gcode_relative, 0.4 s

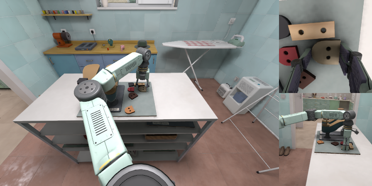R 818 -6 887, 0 0 -100, -5 -100 0, 60. Camera 240 2 1342, 75 2 -66, 2 -100 0

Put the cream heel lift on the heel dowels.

G91 G1 X-11.7 Y11.7 Z37.6 A0.0 B0.0 C7.1 S51.0
